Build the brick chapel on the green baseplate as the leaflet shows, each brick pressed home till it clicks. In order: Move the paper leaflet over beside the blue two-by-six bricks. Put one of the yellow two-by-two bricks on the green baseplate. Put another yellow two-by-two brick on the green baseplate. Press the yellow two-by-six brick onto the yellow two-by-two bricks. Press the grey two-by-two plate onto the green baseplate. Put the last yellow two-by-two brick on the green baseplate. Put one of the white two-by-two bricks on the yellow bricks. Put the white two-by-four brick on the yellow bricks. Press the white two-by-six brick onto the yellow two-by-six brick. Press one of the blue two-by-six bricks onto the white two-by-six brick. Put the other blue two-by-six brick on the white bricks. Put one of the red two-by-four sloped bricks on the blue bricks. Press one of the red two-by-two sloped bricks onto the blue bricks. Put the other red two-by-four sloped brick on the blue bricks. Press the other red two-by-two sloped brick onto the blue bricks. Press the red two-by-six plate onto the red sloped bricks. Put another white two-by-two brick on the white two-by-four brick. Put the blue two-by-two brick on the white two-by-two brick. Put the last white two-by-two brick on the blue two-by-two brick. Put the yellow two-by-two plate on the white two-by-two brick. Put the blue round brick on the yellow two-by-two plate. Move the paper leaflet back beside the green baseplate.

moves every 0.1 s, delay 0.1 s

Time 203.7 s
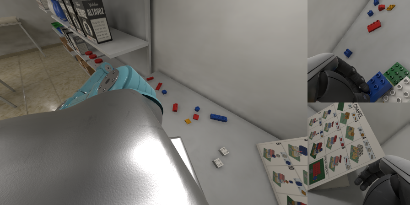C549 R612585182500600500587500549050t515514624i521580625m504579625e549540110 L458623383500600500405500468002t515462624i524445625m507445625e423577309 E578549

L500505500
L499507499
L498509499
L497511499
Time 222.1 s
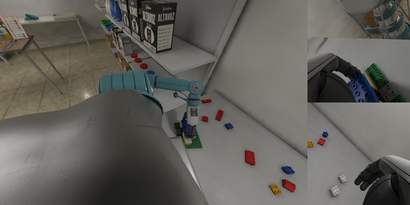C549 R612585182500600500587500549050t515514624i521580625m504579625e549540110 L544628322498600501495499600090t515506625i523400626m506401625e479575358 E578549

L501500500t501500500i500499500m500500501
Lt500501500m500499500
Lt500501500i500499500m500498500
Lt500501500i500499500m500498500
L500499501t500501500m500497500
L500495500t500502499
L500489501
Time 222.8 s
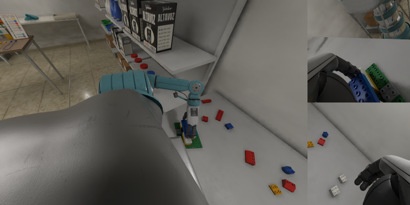C549 R612586182500600500587500549050t515514624i521580625m504579625e549540110 L544627322498600501495499600096t515509624i523398626m506397626e479575358 E578549

L503481504500497500500m500498500
L507476508500494500500t500502500i500497499m500497500
L513479514500489500500i500496499
L517486519499484500500i500496499
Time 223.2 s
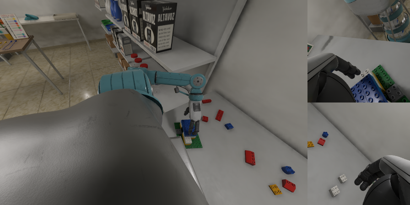C549 R612586182500600500587500549050t515514624i521580625m504579625e549540110 L546619325498600501489499599096t515511623i523399626m506394626e479572360 E578549

L519493522500482500500i500497499
L519498523500482500500
L520500522500482499500
L520500522500482499500
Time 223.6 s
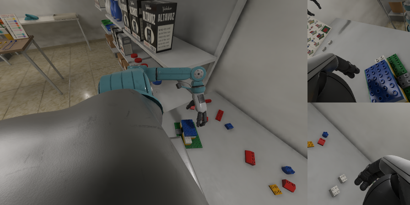C549 R612586182500600500587500549050t515514624i521580625m504579625e549540110 L554616334498600500464500593096t515512623i523395625m506394626e480570361 E578549

L520500522500482500500
L519500522500483500500
L519500522501483499500
L520500522501482499500t500501500
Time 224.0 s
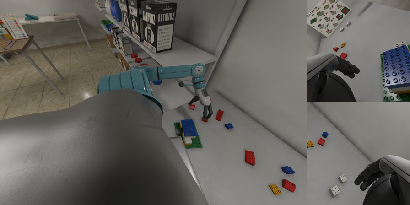C549 R612586182500600500587500549050t515514624i521580625m504579625e549540110 L563616344498600499441500581096t515512623i523395625m506394626e482571360 E578549

L520500522501482500500
L520500522500482500500
L519500522500482499500
L519501522501482499500
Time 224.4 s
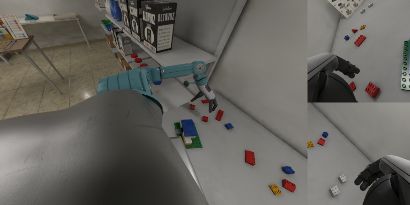C549 R612586182500600500587500549050t515514624i521580625m504579625e549540110 L571616353499600498422500562096t515513623i523395625m506394626e485572360 E578549

L519500522501482500500
L520500522501482500500
L520500522501483499500
L520500521500483499500
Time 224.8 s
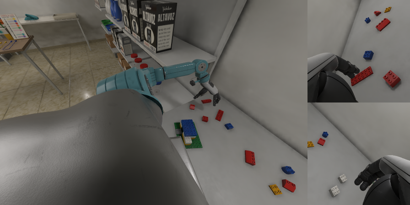C549 R612586182500600500587500549050t515514624i521580625m504579625e549540110 L581616364499600499407500537096t515513623i523395625m506394626e491573359 E578549

L519500522500482500500
L519500522501482500500
L520500522501482499500
L520501522501482499500
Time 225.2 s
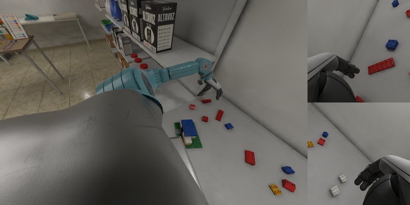C549 R612586182500600500587500549050t515514624i521580625m504579625e549540110 L588616372500600499401500514096t515513623i523395625m506394626e496574358 E578549

L520504522501482500500
L519509521501483500500
L516517518501485500500
L513523514501488500500
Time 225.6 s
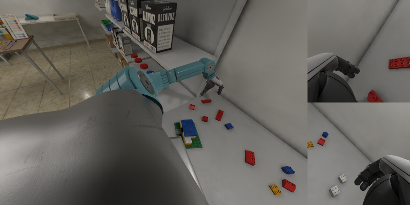C549 R612586182500600500587500549050t515514624i521580625m504579625e549540110 L596619381500600499401500489096t515513623i523395625m506394626e504575356 E578549

L508522508
L503517503501498499500
L500510501
hold
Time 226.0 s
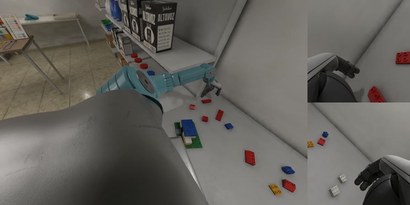C549 R612586182500600500587500549050t515514624i521580625m504579625e549540110 L599627384500600499402500480096t515513623i523395625m506394626e510577352 E578549

L500501500
hold
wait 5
Li500499500m500501500
Li498499500m499517499
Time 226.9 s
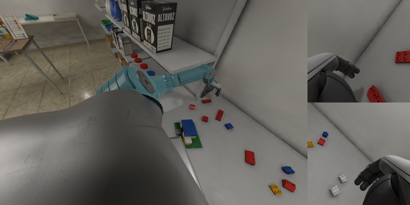C549 R612586182500600500587500549050t515514624i521580625m504579625e549540110 L599628384501600500402500481096t515513623i523395625m506394626e509577352 E578549

Li495499499m498544487
L501500499i493500499m499557463
Li494499499m501541455
Lm501519467
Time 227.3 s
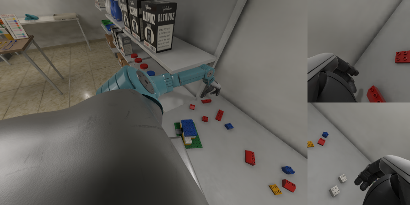C549 R612586182500600500587500549050t515514624i521580625m504579625e549540110 L599628384501600500402500481075t515513623i517398625m505447602e510577352 E578549

Lm501504487
Lm500502493
hold
L499502500t500495502i500506501m500500496
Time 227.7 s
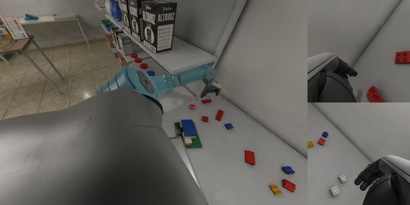C549 R612586182500600500587500549050t515514624i521580625m504579625e549540110 L599628384501600500402500481071t515513623i515397625m506456577e510577352 E578549

L499507500500499501500t500489502i500506501
L500514500t500490501i500504500
L500520500t500495500i500499499
L500521499t500499500i500497498
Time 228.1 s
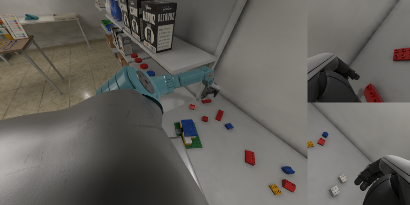C549 R612586182500600500587500549050t515514624i521580625m504579625e549540110 L599633384500600500402500480056t515503625i515407627m506456575e511579351 E578549

L500519499i500495498
L500514500t500500499i500491498
L500508500t500498500i500496499
L500503500t500485502i500510502m500500497
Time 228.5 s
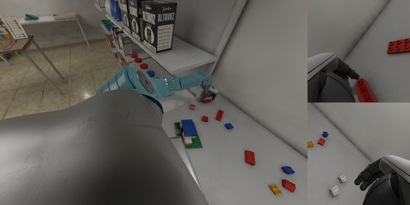C549 R612586182500600500587500549050t515514624i521580625m504579625e549540110 L599639384500600500402500480058t515503625i515403626m506456575e512580349 E578549

Lt500499500i500500499m500501500
hold
Lm500500501
hold
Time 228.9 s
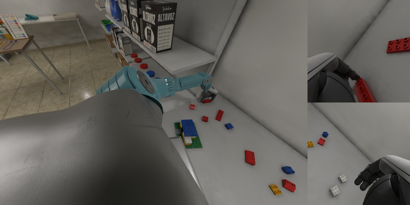C549 R612586182500600500587500549050t515514624i521580625m504579625e549540110 L599639384500600500402500480052t515499625i515408627m506457574e512580349 E578549

Li500495498
hold
Lt500489501i500504501m500500499
Lt501474500i501519502m500500497
Lt500502499i500494498m500500501
hold
